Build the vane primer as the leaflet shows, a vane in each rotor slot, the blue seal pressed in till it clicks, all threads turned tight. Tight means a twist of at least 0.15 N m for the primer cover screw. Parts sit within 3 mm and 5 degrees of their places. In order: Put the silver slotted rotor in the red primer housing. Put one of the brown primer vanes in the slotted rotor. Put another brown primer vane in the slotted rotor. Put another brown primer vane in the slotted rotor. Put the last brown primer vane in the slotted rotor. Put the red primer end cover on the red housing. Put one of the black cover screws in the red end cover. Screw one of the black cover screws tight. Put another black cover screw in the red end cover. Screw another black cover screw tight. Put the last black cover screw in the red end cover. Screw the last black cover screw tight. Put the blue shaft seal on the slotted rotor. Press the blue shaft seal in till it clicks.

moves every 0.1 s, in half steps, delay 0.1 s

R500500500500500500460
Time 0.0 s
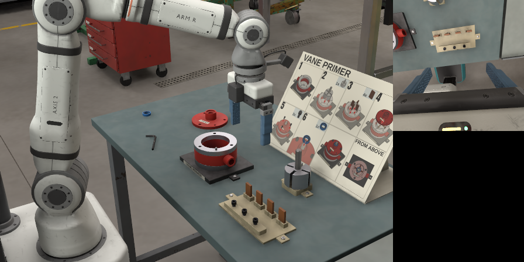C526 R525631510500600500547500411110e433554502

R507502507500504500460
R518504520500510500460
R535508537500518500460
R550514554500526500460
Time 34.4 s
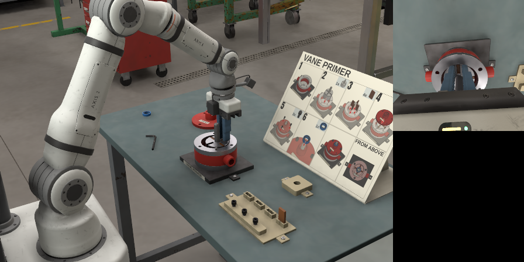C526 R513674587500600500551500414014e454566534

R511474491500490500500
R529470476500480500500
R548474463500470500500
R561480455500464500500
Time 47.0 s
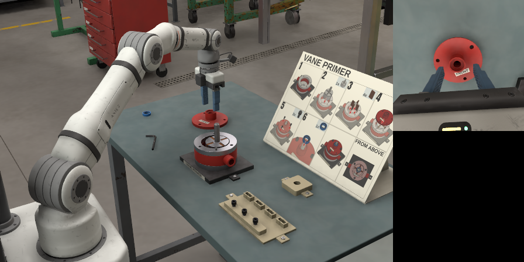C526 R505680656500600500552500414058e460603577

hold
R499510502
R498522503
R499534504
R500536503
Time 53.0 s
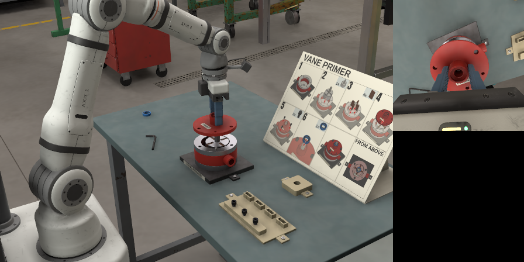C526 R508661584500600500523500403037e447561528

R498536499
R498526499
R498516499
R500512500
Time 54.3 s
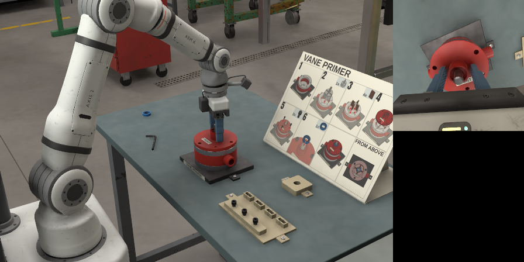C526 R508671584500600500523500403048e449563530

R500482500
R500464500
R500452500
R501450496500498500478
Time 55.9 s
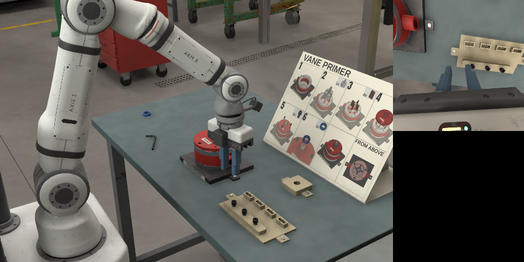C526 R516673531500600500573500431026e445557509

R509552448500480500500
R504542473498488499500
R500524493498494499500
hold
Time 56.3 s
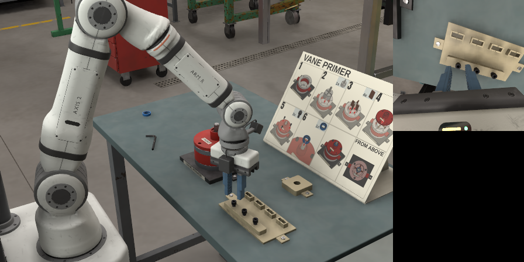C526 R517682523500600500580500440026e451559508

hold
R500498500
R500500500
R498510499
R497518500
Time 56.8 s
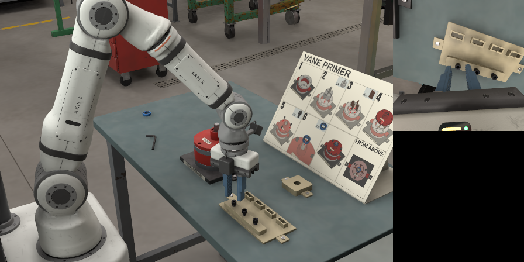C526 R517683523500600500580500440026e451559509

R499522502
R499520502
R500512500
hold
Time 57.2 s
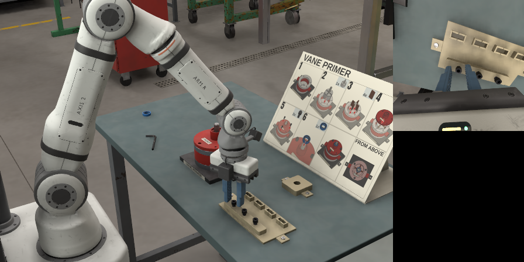C526 R517687523500600500580500440026e454560509

hold
R498500499500500500474
hold
hold
hold
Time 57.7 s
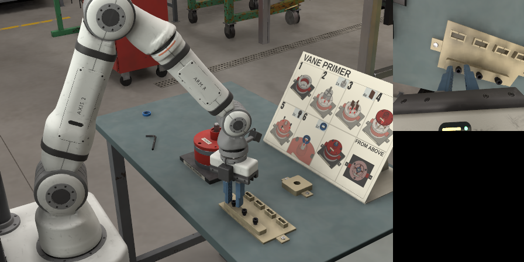C526 R516687523500600500580500440012e454560509

hold
hold
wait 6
R500484500
R499466504500496500500
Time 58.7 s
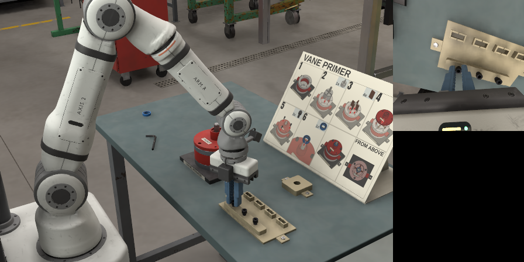C526 R516687523500600500580500440012e453560509

R498446520500486500500
R494436540500476500500
R492432560500468500500
R489436575500466500500
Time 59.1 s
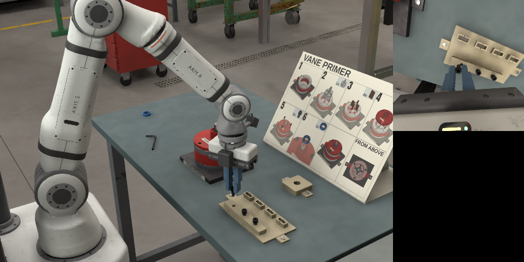C526 R516675529500600500587500450012e445557509

R488440587500464500500
R488444591502464501500
R486450593502464501500
R488456594502464501500
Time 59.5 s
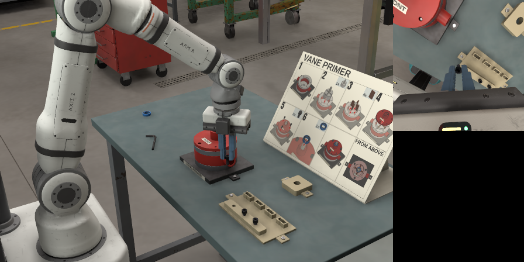C526 R513662548500600499597500474012e440556513

R487460598500462500500
R486464600500462500500
R485472602502464501500
R487480603502464501500
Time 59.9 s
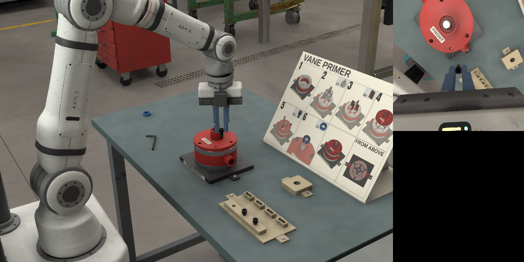C526 R510654569501600499600499502012e442557519

R487494603502464501500
R488512601502464501500
R489538582502466501500
R493560563500468500500
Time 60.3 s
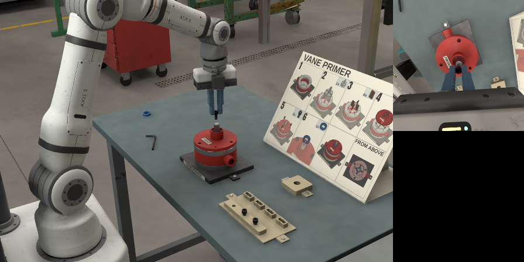C526 R507655590500600499596500528012e446562531

R496558534500476500500
R498544513501484498500
R499522502
hold
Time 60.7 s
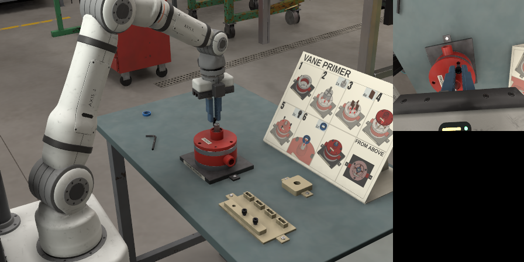C526 R506665597500600499590500543012e449564536

hold
hold
R502502497
R502508497
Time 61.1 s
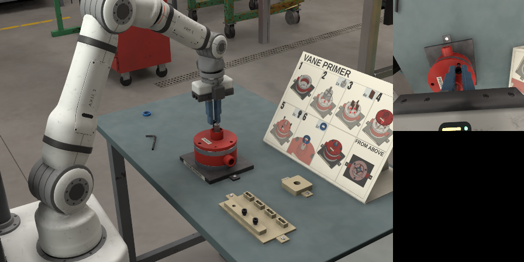C526 R507666596501600499590500543012e450564536

R502512497
R501512498
R500512500
R500512500
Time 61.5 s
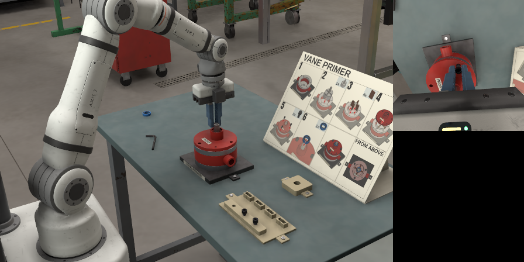C526 R507669596501600499590500543012e450565536

R500512500
R498510499
R498506499
hold
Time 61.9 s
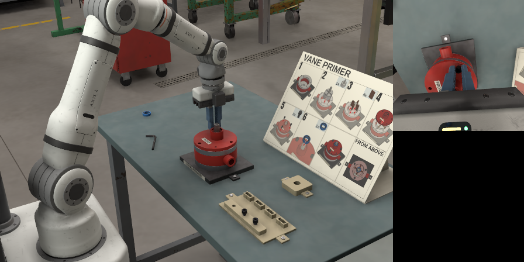C526 R507670596501600499590500543011e451565537

hold
R500502500500546500500
R500502500500590500500
R500502500500610500500
R502502501500612500500
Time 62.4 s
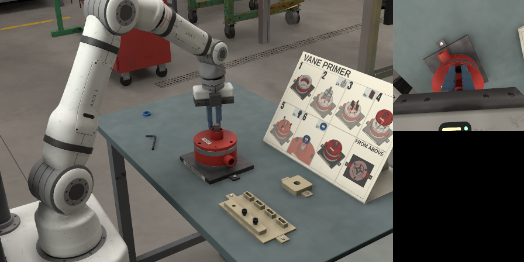C526 R507670596500600499600500493011e451565537

R502504501501614498500
R503504500500614497500
R503504500500614497500
R503504500500614497500
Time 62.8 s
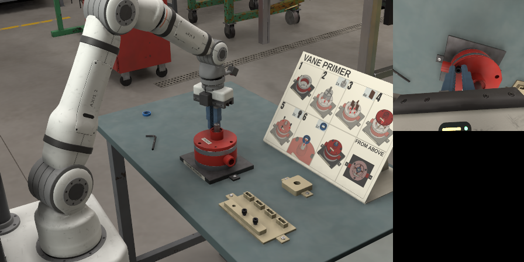C526 R506670596500600499562500422011e451565537

R503502500501612498500
R503502500500612500500
R504504498498614499500
R504504498500614497500
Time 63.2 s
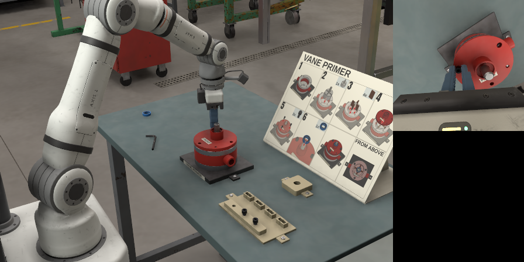C526 R506670596500600500486500401011e451566537

R504504498500614497500
R504504498498614499500
R504504498498612499500
R502504497500612497500
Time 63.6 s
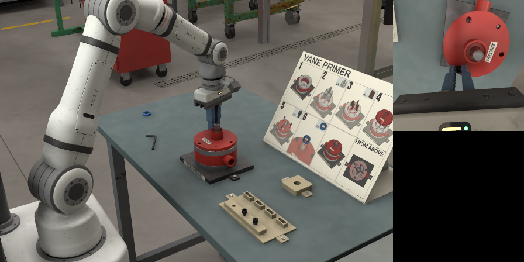C526 R506671597500600500418500443011e451566537

R502504497500614497500
R502504497498614499500
R502504497498614499500
R502504497498606499500
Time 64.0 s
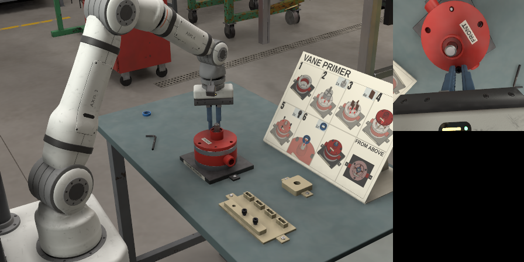C526 R507671597500600500402500522011e451566537

R501502496498568499500
hold
hold
hold
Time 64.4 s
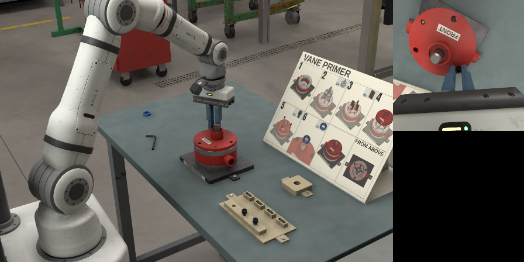C526 R507671597500600500413500549011e451566537

R501502496498500499510
R501502496498500499508
hold
hold
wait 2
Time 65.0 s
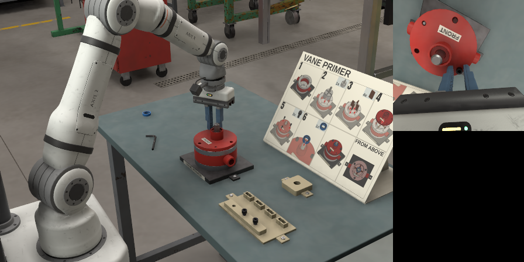C526 R507671596500600499413501549019e451566537

hold
R500496500
R500492500
R500490500502500501500
R500492500502476501500
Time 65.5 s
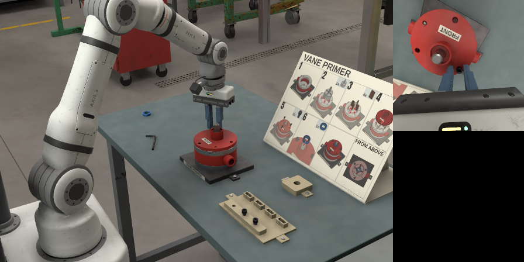C526 R507670596500600500413500549019e451565537

R500496500500432500500
R500500500500400500500
R500500500499388502500
R500500500499386502500
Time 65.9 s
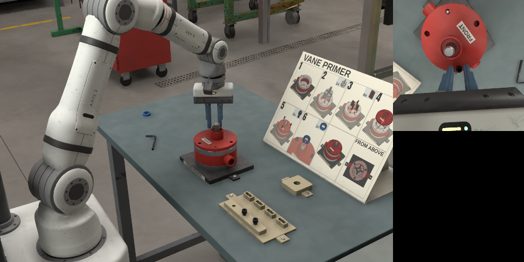C526 R507669596500600500401500488019e451565536

R499500502500386503500
R500500500502388501500
R501500498502388501500
R500500500500386500500
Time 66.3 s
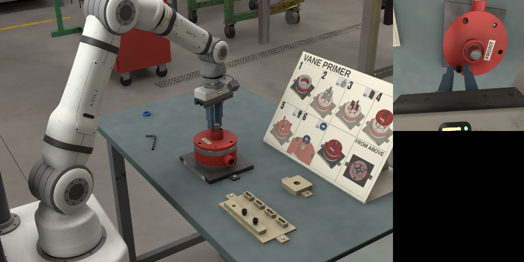C526 R507669596500600500442500419019e451565536

R500500500500386500500
R500500500500388500500
R498498499499388502500
R498498499499386502500
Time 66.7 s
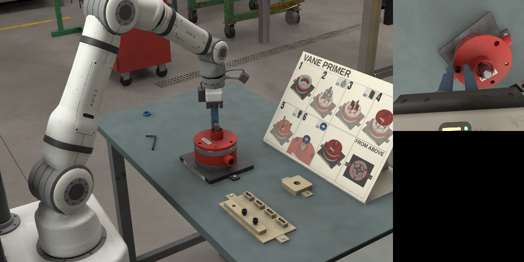C526 R507669596500600500520500402019e451565536

R500500500500386500500
R500500500502386501500
R500500500499386502500
R500500500499388502500
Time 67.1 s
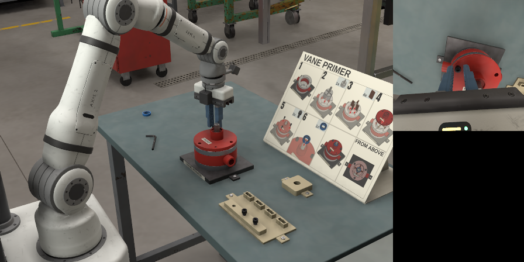C526 R507669596500600500586500450019e451565536

R500500500500388500500
R500500500502386501500
R500500500502386501500
R500500500500388500500
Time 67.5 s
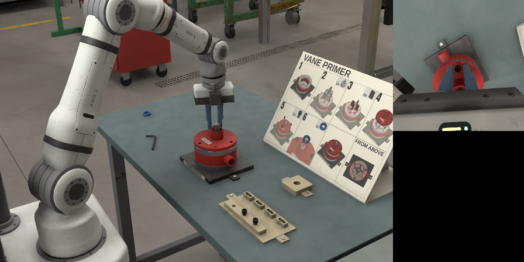C526 R507669596500600500595500530019e451565537

R500498500500388500500
R498498499500386500500
R500500500500386500500
R500500500500386500500
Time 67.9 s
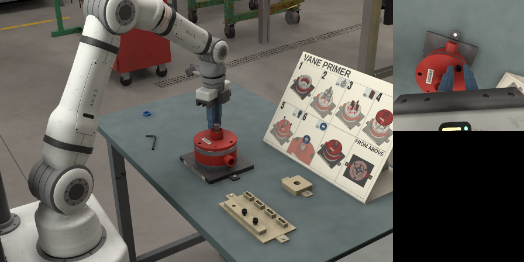C526 R507669596500600500542500591019e451565536

R500500500499388502500
R500500500500388503500
R500500500502386501500
R500500500500412500500
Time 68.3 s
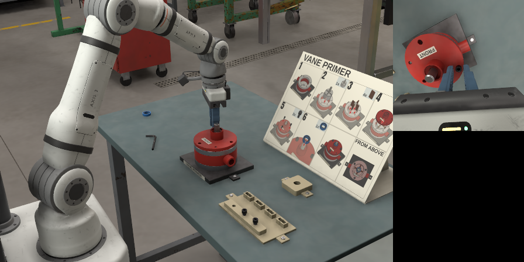C526 R507669596500600500462500592019e451565537

R498498499500456500500
hold
hold
R500500500500500500481
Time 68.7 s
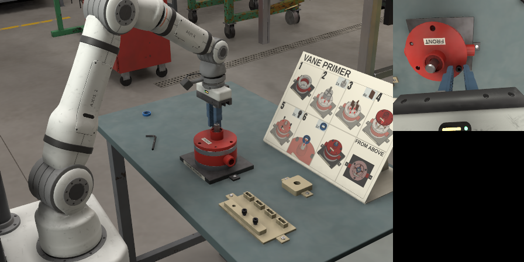C526 R507669596500600500445500583019e451565536

hold
hold
hold
hold
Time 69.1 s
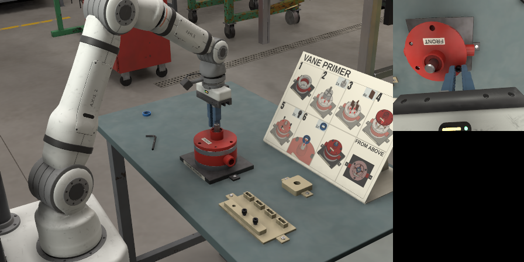C526 R507669596500600500444500583011e451565537

hold
R501500498500526500500
R501500498500570500500
R501500498498602499500
R501500498498612499500
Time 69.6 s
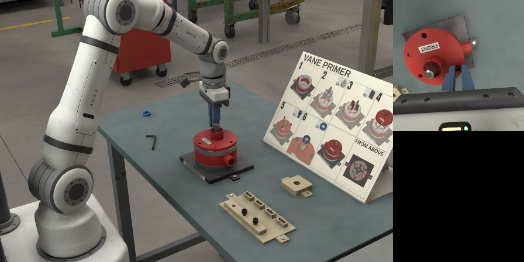C526 R507669596500600500485500599011e451565536

R501500498498612499500
R500500500498614499500
R500500500498614499500
R500500500500614500500
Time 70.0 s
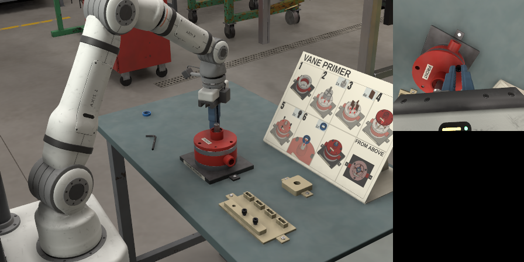C526 R507669596500600499563501578010e451565537

R500500500501614498500
R500500500500614497500
R502500501498612499500
R502500501500612500500
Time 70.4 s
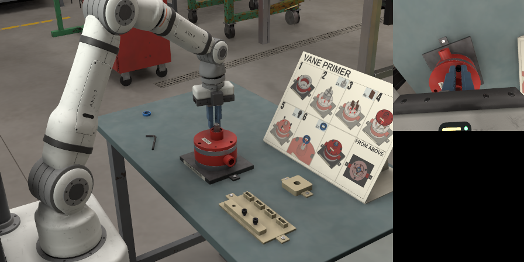C526 R507669596500600499600500506010e451565537

R502500501501614498500
R502500501501614498500
R502500501500614497500
R504500501498614499500
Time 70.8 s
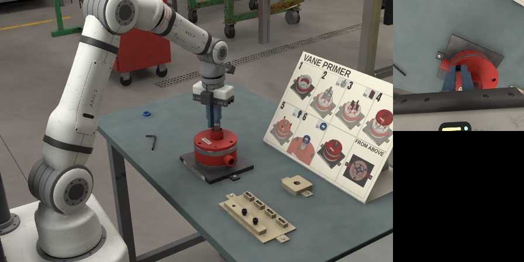C526 R506669596500600500572500430010e451565536

R504500501500614500500
R504500501501614498500
R504500501500614497500
R506500499500612497500
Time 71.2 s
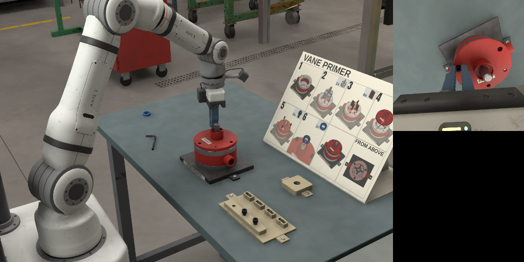C526 R506670596499600500497500400010e451565537

R504500498500612497500
R504500498500614497500
R504500498498614499500
R504500498498614499500
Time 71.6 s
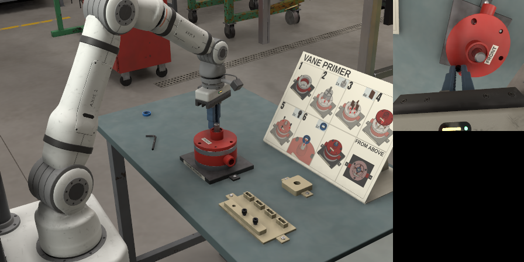C526 R506670597499600500424500435010e451565537

R504500498498614499500
R502500497497614498500
R502500497497614498500
R502500497498614499500
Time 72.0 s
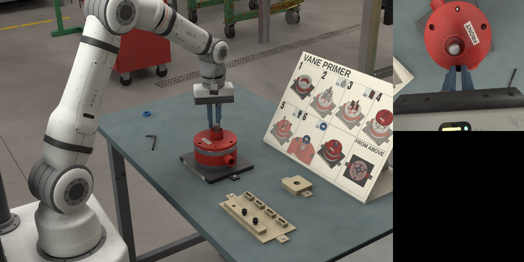C526 R507670597500600500401500513010e451565537

R502500497498588499500
R502500497498544499500
hold
hold
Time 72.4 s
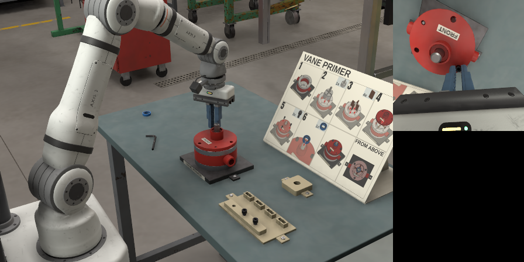C526 R507670597499600500414499551010e451565537

R501500496498500499510
R501500496498500499509
R501500496500498500500
hold
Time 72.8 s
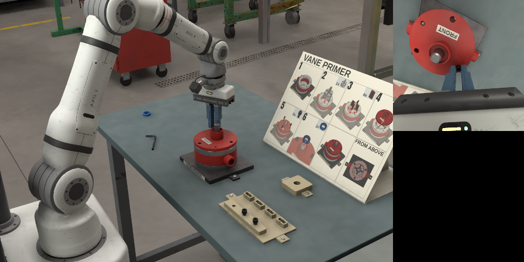C526 R507670597499600500414499551010e451565537

hold
hold
R501500498
hold
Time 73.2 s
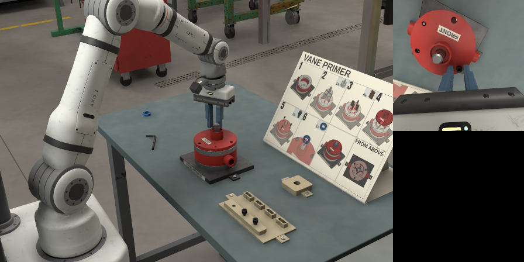C526 R507670596500600500414500551019e451565537

R500500500500492500500
R498500499500454500500
R498500499500412500500
R500500500500390500500
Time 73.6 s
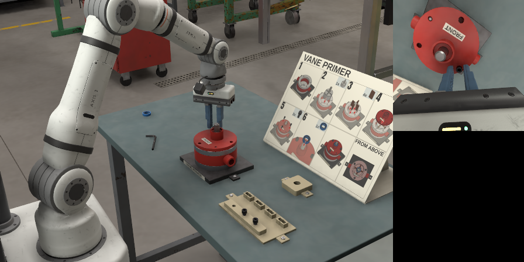C526 R507670596500600500402500521019e451565537

R500498500500386500500
R500498500500386500500
R500500500502386501500
R500500500500386503500
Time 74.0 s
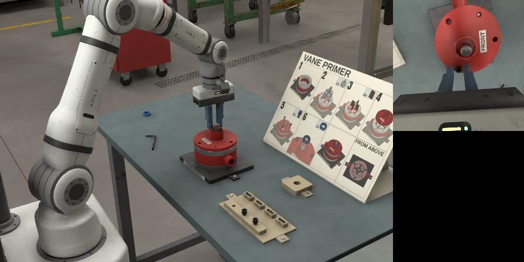C526 R507670596500600500419500441019e451565536

R500500500499388502500
R500500500500388500500
R500500500500386500500
R500498500502386501500
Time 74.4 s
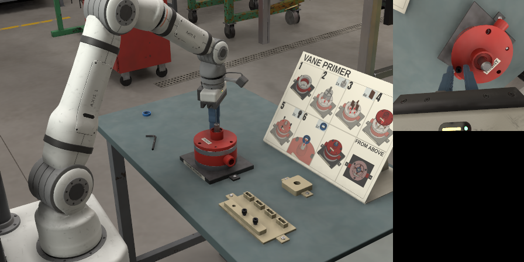C526 R507670596500600500489500401019e451565537

R500500500500386503500
R500500500499386502500
R500500500500386500500
R498500499500388500500
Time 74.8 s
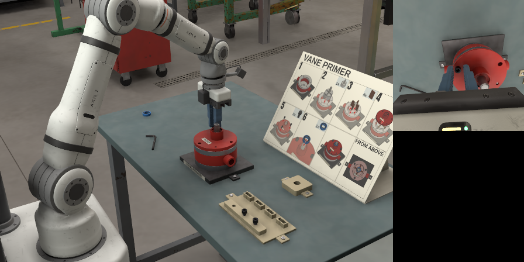C526 R507670596500600500566500425019e451565537

R498498499500388500500
R500498500500386500500
R500500500502386501500
R500500500500386503500
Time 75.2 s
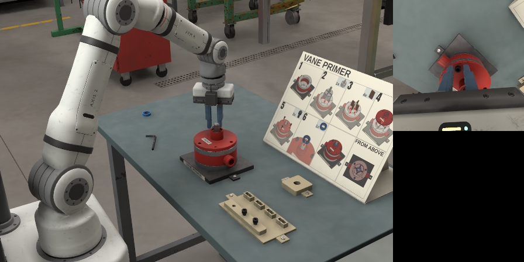C526 R507670596500600500600500498019e451565536

R500500500500386500500
R500500500500386500500
R498500499500386500500
R500500500500388500500
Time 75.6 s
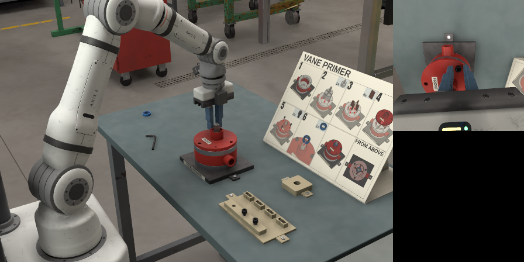C526 R507670596500600500568500573019e451565537

R500500500500388500500
R500498500500386500500
R500498500500386503500
R500500500500386503500
